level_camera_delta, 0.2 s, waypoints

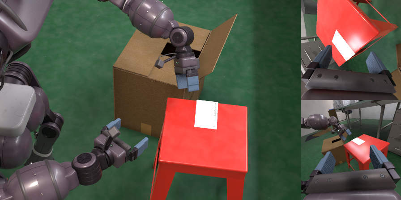R -20 1118 910, 64 7 76, 76 1 -65, 94. L 173 1239 1229, 16 77 -61, -25 63 73, 94. Camera 1760, 2 73 68, 100 -3 0

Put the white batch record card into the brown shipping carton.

R500500500 L516504495503508497500
